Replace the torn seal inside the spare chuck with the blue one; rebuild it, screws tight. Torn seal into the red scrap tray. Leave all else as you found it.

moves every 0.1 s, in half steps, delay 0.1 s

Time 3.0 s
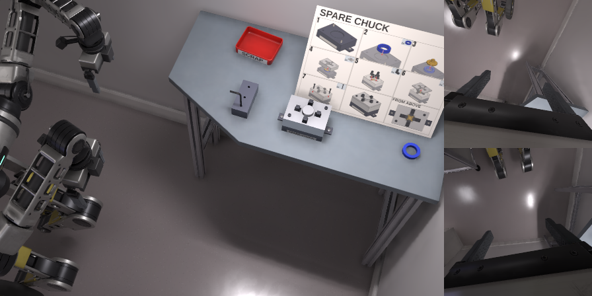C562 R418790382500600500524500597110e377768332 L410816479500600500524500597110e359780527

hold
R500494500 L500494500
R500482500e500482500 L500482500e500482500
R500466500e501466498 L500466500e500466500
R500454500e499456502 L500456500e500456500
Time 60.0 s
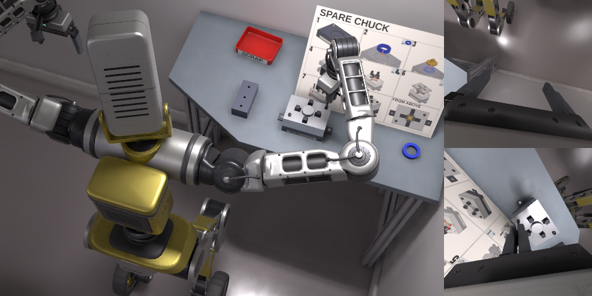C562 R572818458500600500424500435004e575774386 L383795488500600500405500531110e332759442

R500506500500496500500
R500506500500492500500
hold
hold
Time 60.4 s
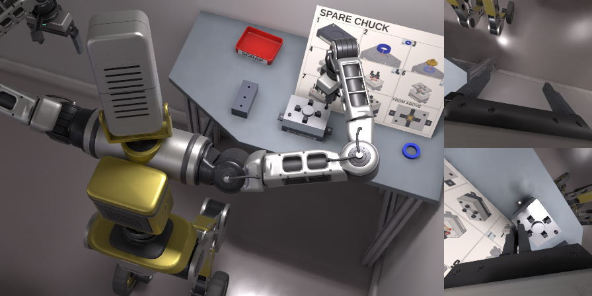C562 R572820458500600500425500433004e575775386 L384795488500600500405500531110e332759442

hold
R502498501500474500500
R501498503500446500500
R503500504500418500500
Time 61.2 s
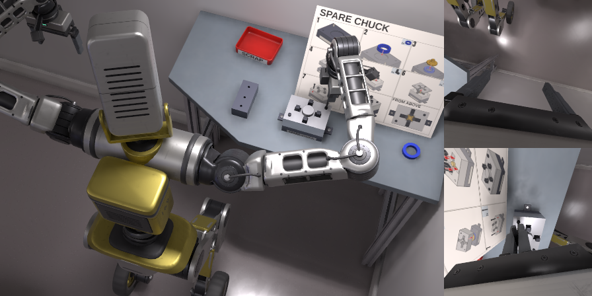C562 R572820459500600499509499400004e575775388 L384795488500600500405500531110e332759442

R497500505502384501500e500498504
R495500504500384500500
R494500503500384500500
R494500503500384500500
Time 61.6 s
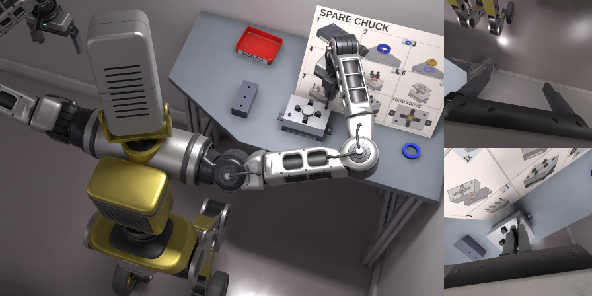C562 R572820461500600499583500444004e575775389 L383795488500600500405500531110e332759442

R493500501502384501500e499498502
R493500501502384501500
R494500499500386500500
R495500497499386502500
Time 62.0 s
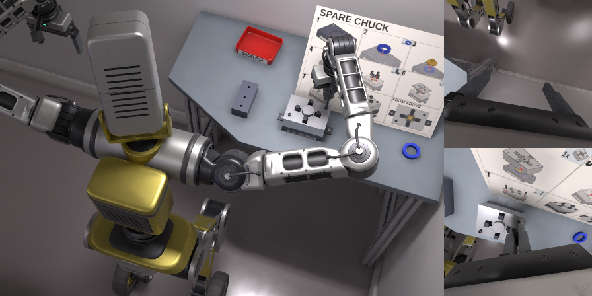C562 R570820461500600500596500530004e575776390 L384795488500600500405500531110e332759442

R495500497499384502500
R496498495500384500500e500500496
R497498494502384501500
R499498493502384501500
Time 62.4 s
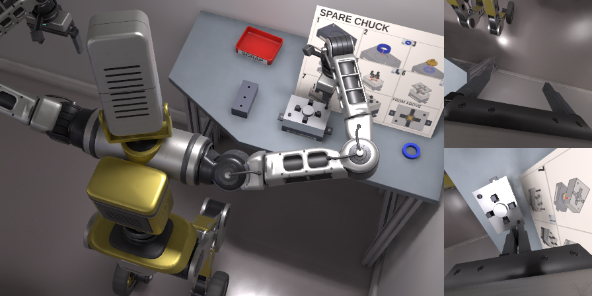C562 R569820460500600500527500596004e575777389 L384795488500600500405500531110e332759442

R499498493500384500500
R501500494498384499500e500500496
R503498495500384500500
R503498495500384500500
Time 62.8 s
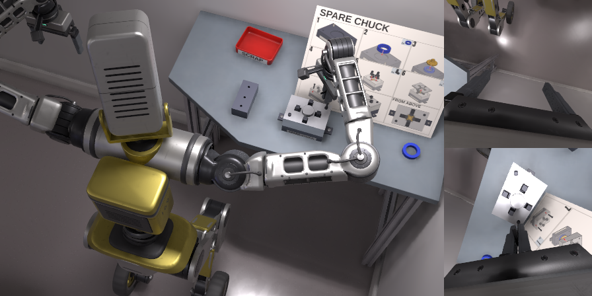C562 R569820458500600500451500587004e576778388 L383795488500600500405500531110e332759442

R505498496500388500500
R504500497500408500500
R503498499500436500500
R500496500500476500500e498492499
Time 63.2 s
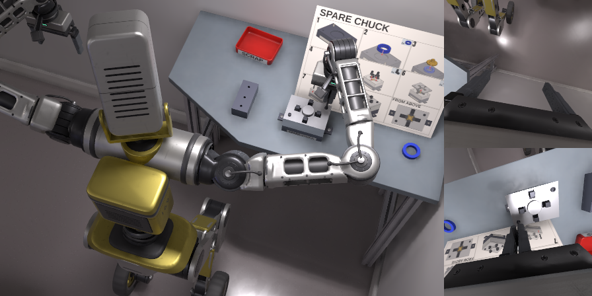C562 R570819458500600501405500530004e576780387 L384795488500600500405500531110e332759442

R498494499500510500500
R498490499500516500500
R500492500500510500500
hold
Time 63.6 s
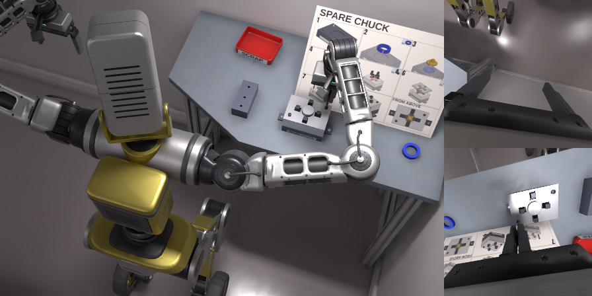C562 R570818457500600501405500532004e576779387 L383795488500600500405500531110e332759442

R500498500500500500500
R500500500
hold
R500500500500504500500
R499500502500520500500
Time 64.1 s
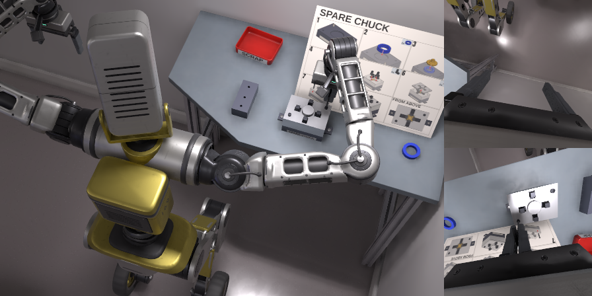C562 R570818458500600501406500533004e576778387 L383795488500600500405500531110e332759442

R497502501500542500500
R496502503500576500500
R495500504500602500500
R495498504500612500500e498490508
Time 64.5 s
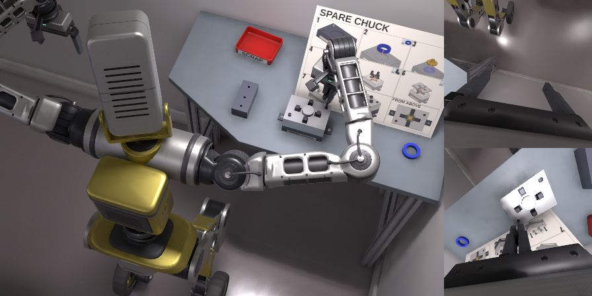C562 R569818458500600501429500570004e576779387 L384795488500600500405500531110e332759442

R497500505500616500500
R499500506500616500500
R501500507500616500500
R501500507500616500500e498490504
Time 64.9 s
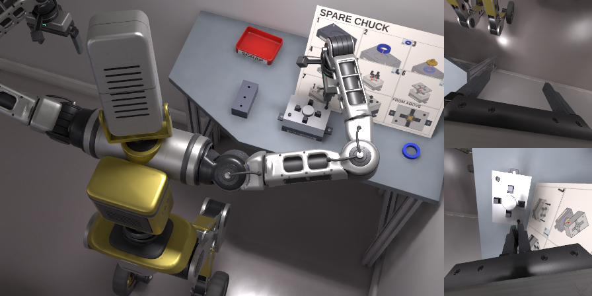C562 R569818459500600500509500600004e575777389 L384795488500600500405500531110e332759442

R502500505500616500500
R504498505500616500500
R504500505500614500500
R505500503500614500500e499494502
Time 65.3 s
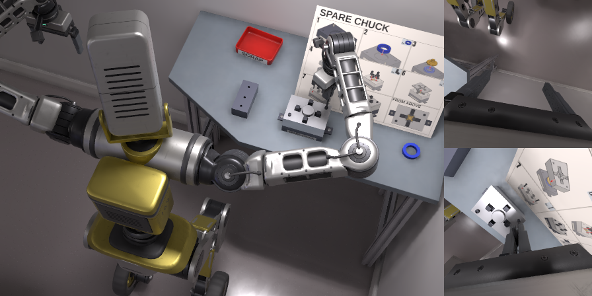C562 R570818461500600499583500556004e575776390 L383795488500600500405500531110e332759442

R506500501501616498500
R506500501501616498500
R507500499500616500500e499496497
R506500497500616500500
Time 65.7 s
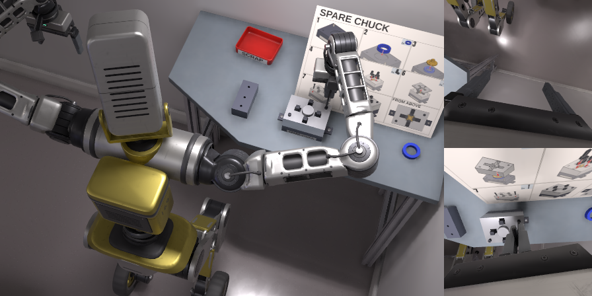C562 R571818461500600500596500471004e575775390 L383795488500600500405500531110e332759442

R505500496500616500500
R505500494500616500500
R505500494500616500500e499498493
R501500494500616500500e498494495
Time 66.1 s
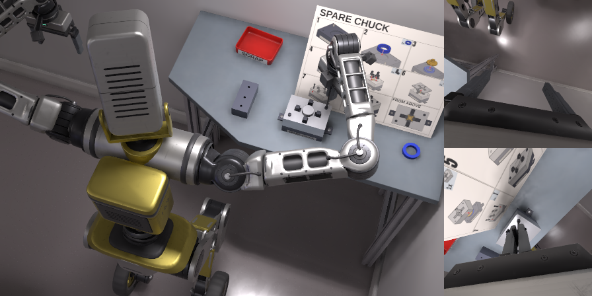C562 R572818460500600500538500407004e575776389 L384795488500600500405500531110e332759442

R498498495500616500500
R498500495500616500500
R498500495499610502500
R498502495499586502500e498496495
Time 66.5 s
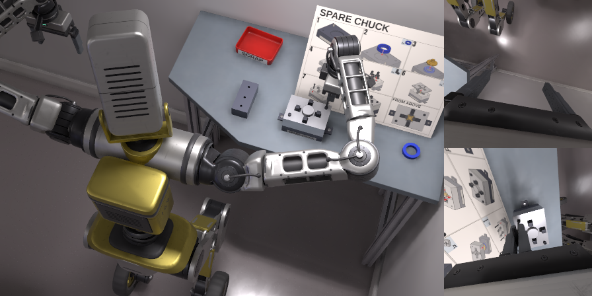C562 R572818458499600500444500417004e575776387 L384795488500600500405500531110e332759442

R497502496500558500500
R498502499500530500500
R500506500500508500500
R500508500500496500500
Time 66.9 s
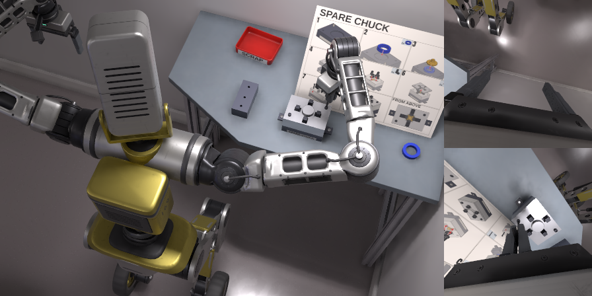C562 R572819458500600500423500436004e575775386 L383795488500600500405500531110e332759442

R500506500500492500500
R500502500500494500500
hold
R500500500
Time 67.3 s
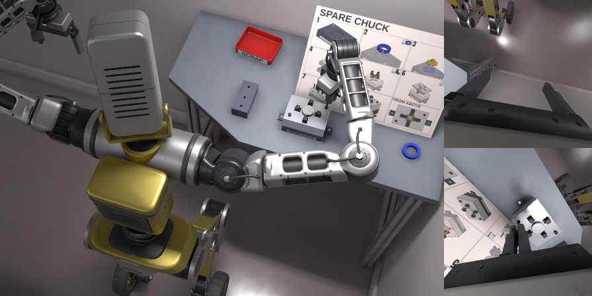C562 R572820458500600500426500433004e575775386 L383795488500600500405500531110e332759442

hold
R500500500500496500500
R502500501500476500500
R501500503500450500500
R502500505500420500500
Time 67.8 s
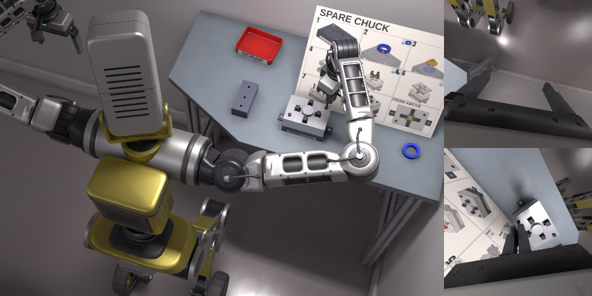C562 R572820458499600500436500424004e575776386 L383795488500600500405500531110e332759442

R502500505500396500500
R501500507500386500500e499494506
R499500506500384500500
R499500506502384501500
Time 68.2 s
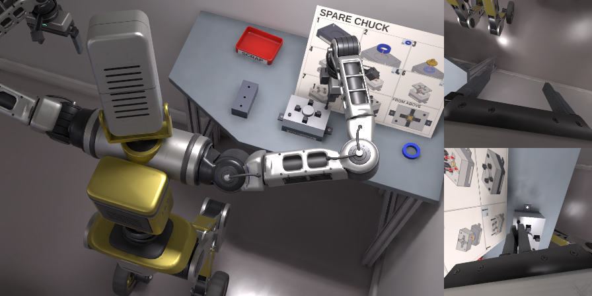C562 R572820459500600499509500400004e575775388 L384795488500600500405500531110e332759442

R496500507502384501500
R495500506500384500500
R494500503500384500500e499494506
R494500503501384503500
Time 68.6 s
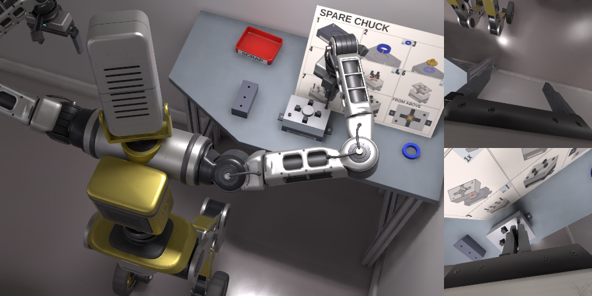C562 R571820461500600499583499444004e575776390 L384795488500600500405500531110e332759442

R493498501501384503500
R493498501500384500500
R494498499500384500500
R495498497502384501500e500500496
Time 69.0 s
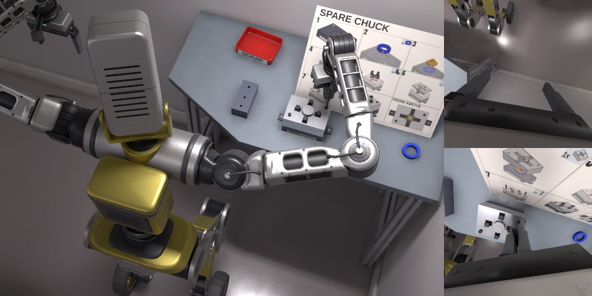C562 R570819461501600499592500540004e575776390 L383795488500600500405500531110e332759442

R495498497501384503500
R496498495500384500500
R497500494500384500500
R498500495500386500500e500502491
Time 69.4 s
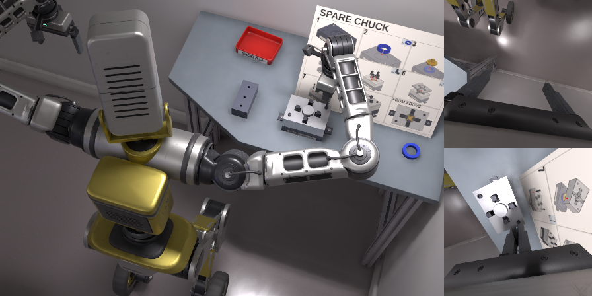C562 R569819460501600500537500593004e575777389 L384795488500600500405500531110e332759442

R499500493500386500500
R501500494500384500500
R503500495499384502500
R505498496499384502500
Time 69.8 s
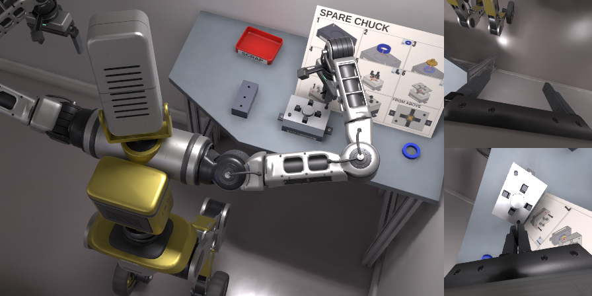C562 R569819458500600500451500587004e576778388 L384795488500600500405500531110e332759442

R505500496500388500500e500500496
R504500497501408498500
R503498499500436500500
R500496500500476500500
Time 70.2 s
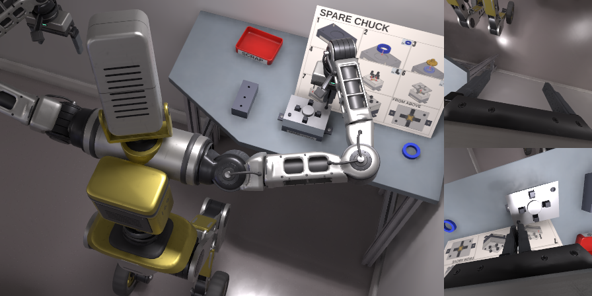C562 R570819458500600501405500530004e576779387 L383795488500600500405500531110e332759442

R498494499500510500500
R498492499500516500500
R500492500500508500500
hold
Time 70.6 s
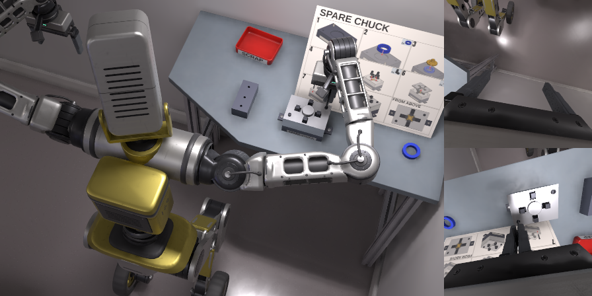C562 R570818457500600500405500532004e576779387 L383795488500600500405500531110e332759442

R500498500
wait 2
R499500502500522500500
R499500502500546500500
R496500503500576500500
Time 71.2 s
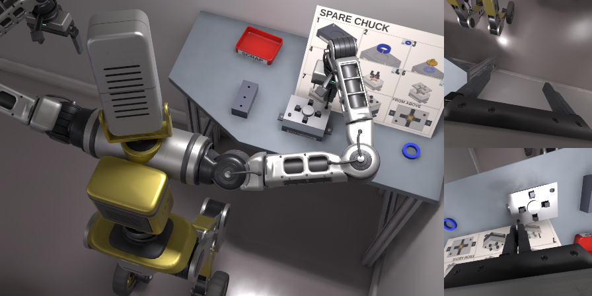C562 R570818458500600500410500543004e576779387 L383795488500600500405500531110e332759442

R495500504500602500500e498492504
R495500504500612500500
R497498505500616500500
R499500506500616500500e499494506
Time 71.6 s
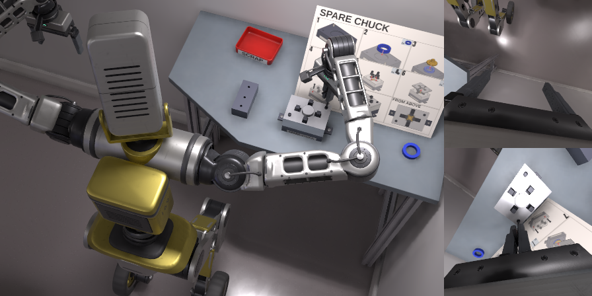C562 R569818459501600500465500594004e575777388 L383795488500600500405500531110e332759442

R499500506500616500500
R501500507502616501500
R503500506500616500500e498492504
R504500505500616500500
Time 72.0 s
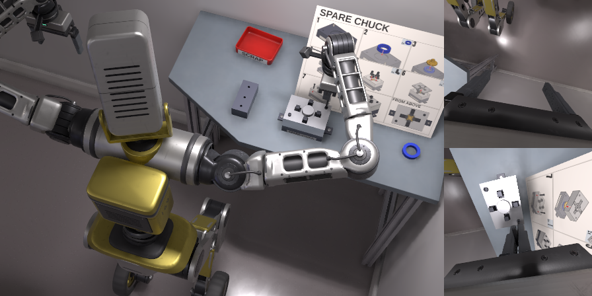C562 R569818460500600500551500586004e575776390 L383795488500600500405500531110e332759442

R504500505501614498500
R505500503500614500500e499494502
R506500501500616500500
R506500501500616500500
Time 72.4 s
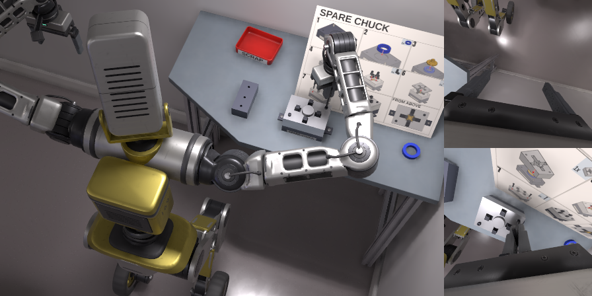C562 R570818461500600500597500526004e575775390 L384795488500600500405500531110e332759442

R507500499500616500500e499498497
R506500497500616500500
R505498496500616500500
R505500494498616499500e499496497
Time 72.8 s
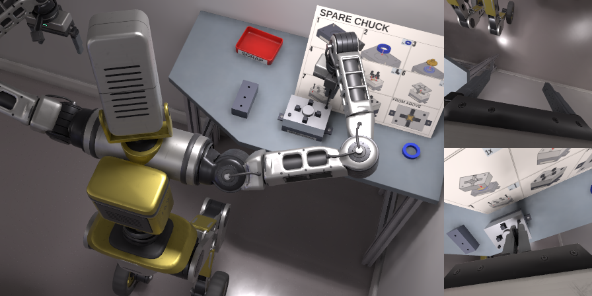C562 R572818460499600500574501433004e575775389 L383795488500600500405500531110e332759442

R503500495498616499500e498494495
R501500494500616500500
R499500493500616500500
R499500493500616500500e499498493
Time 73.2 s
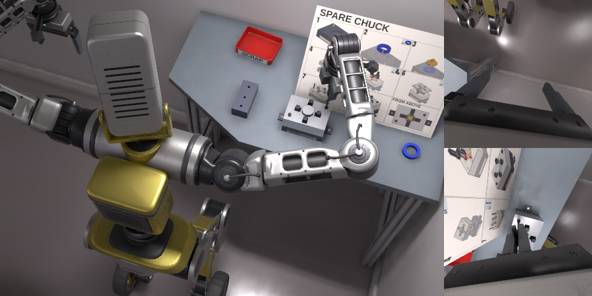C562 R572818459500600500505500400004e575775388 L383795488500600500405500531110e332759442

R498500495500610500500
R497500496500586500500
R497504496500558500500
R498506499499530502500
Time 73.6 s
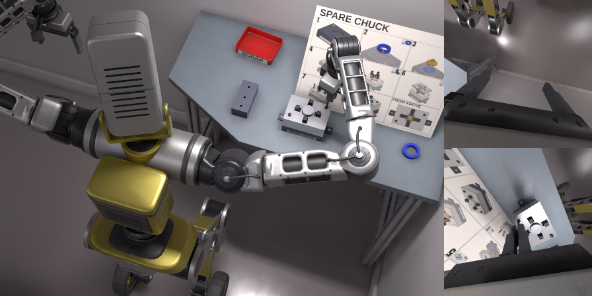C562 R572818458500600500433500426004e575775387 L383795488500600500405500531110e332759442

R500504500499508502500
R500504500500496500500
R500506500501492498500
hold
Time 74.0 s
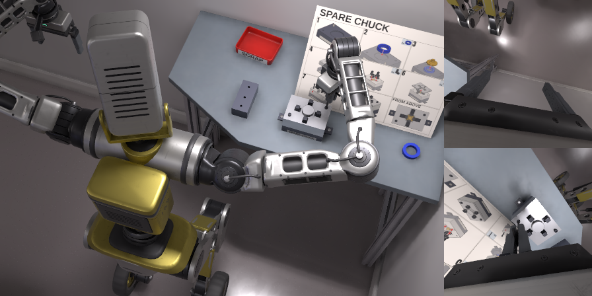C562 R572819458499600500424500435004e575775387 L383795488500600500405500531110e332759442

R500502500500498500500
hold
hold
R502498501500476500500
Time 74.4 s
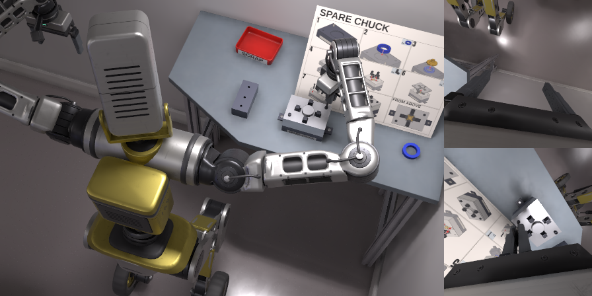C562 R572819458500600500426500433004e575776386 L383795488500600500405500531110e332759442

R503498504500446500500
R502500505500418500500e500496504
R502500505500396500500
R501500507500386500500
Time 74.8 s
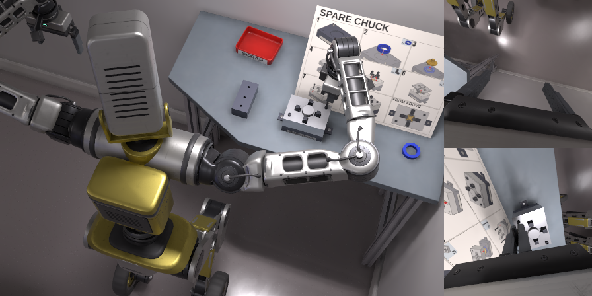C562 R572819459500600500466500406004e575775387 L384795488500600500405500531110e332759442

R499500506500384500500e499496506
R499500506502384501500
R496500507502384501500
R495500506500384500500
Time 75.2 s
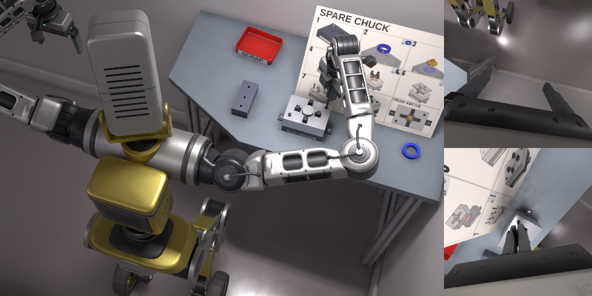C562 R572819460500600500551500414004e575775389 L383795488500600500405500531110e332759442

R495498504500384500500e499496506
R494498503502384501500
R493498501502386501500
R493498501500386500500
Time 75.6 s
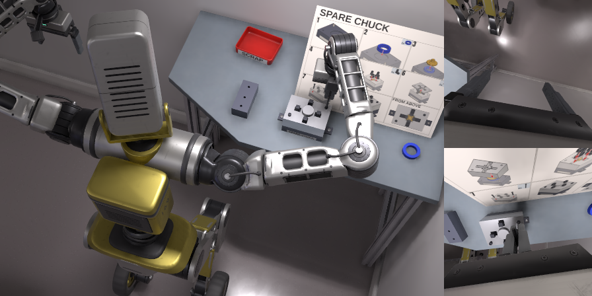C562 R571819461500600500600500496004e575776390 L384795488500600500405500531110e332759442

R494498499500384500500e500500500
R495498497499384502500
R495498497501384503500
R496500495500384500500e500502496
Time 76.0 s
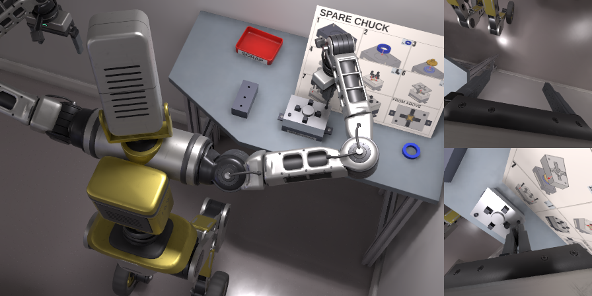C562 R570819460500600499574500568004e575776390 L384795488500600500405500531110e332759442

R497500494500384500500
R498500495500384500500
R499500493500384500500
R501500494502384501500e500502491
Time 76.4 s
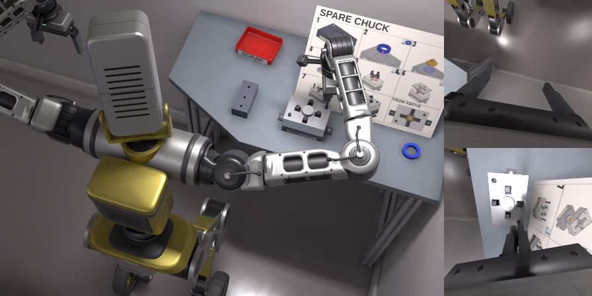C562 R569819459501600500483500599004e576778388 L384795488500600500405500531110e332759442

R503500495499384502500
R505498496500384500500
R505500496500388500500
R504500497500408500500
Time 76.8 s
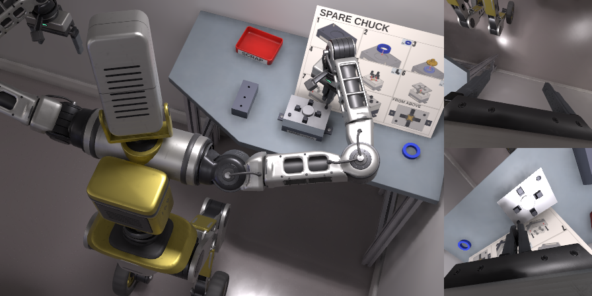C562 R570819458500600501413500550004e576779387 L384795488500600500405500531110e332759442

R503498499500436500500
R500496500500476500500
R500494500500510500500
R500492500500516500500
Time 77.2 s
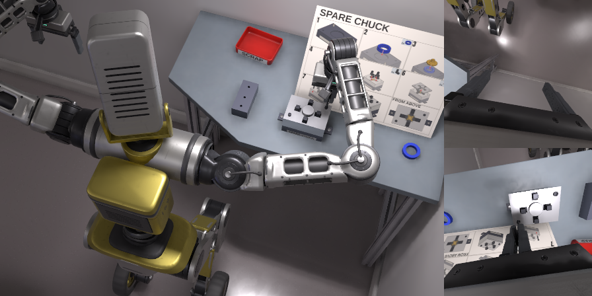C562 R570819458500600500404500526004e576779387 L384795488500600500405500531110e332759442

R500492500500510500500
R500494500
hold
hold
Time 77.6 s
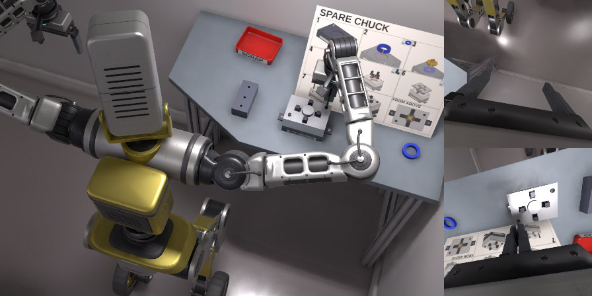C562 R570817458500600500405500533004e576779387 L383795488500600500405500531110e332759442

hold
R497502501500520500500
R497502501500544500500e498492499
R496500503500576500500
R495498504500602500500
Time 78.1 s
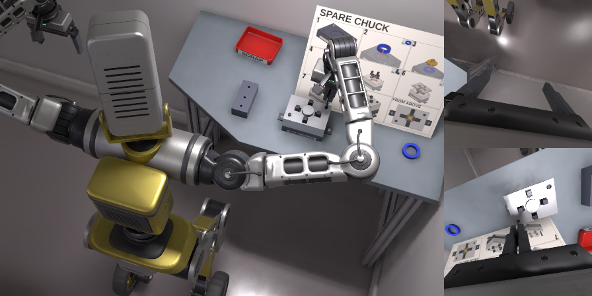C562 R570818458500600500416500554004e575778387 L384795488500600500405500531110e332759442

R495500504500612500500
R497500505500616500500e499492502
R499500506500616500500
R499500506500616500500
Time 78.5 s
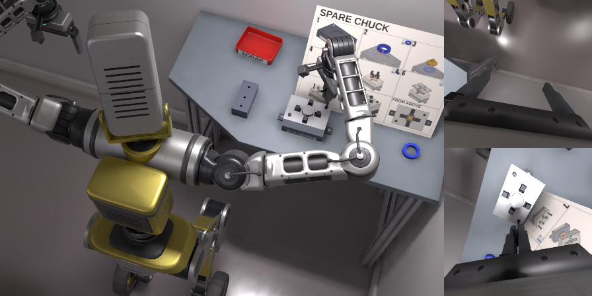C562 R569817459500600500487500599004e575776389 L383795488500600500405500531110e332759442

R501502507500616500500
R503500506500616500500e498490504
R504500505500616500500
R504498505501616498500
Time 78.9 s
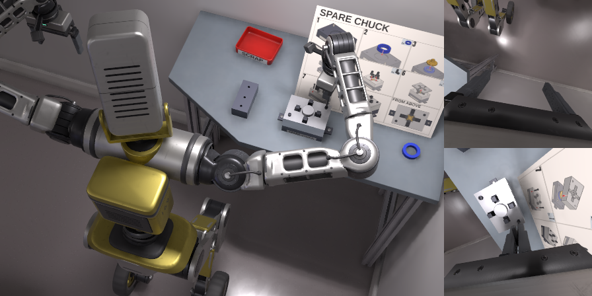C562 R569818460500600499560501580004e575776390 L384795488500600500405500531110e332759442

R505500503501616498500
R506500501500616500500e498494504
R507500499500616500500
R507498499500614500500
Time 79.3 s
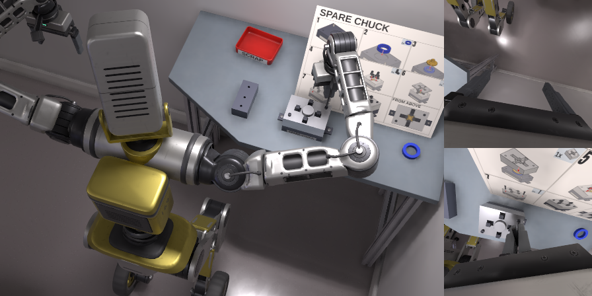C562 R570818461500600500600500503004e575775390 L384795488500600500405500531110e332759442

R506500497500616500500
R505502496500616500500e498494495
R503500495500616500500
R503498495500616500500
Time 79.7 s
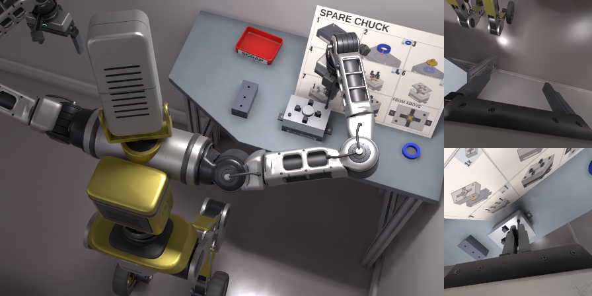C562 R572818460500600500557500418004e575774389 L384795488500600500405500531110e332759442

R503500495500616500500
R501500494500616500500
R497500492499616502500e499496493
R497500494499610502500
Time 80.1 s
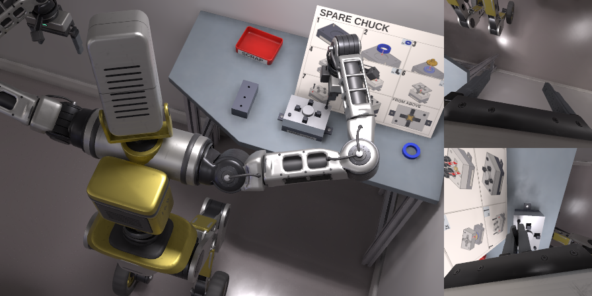C562 R572818459500600500472500404004e575775387 L383795488500600500405500531110e332759442

R497500496498586499500
R499504497498558499500
R498504499500528500500
R500506500
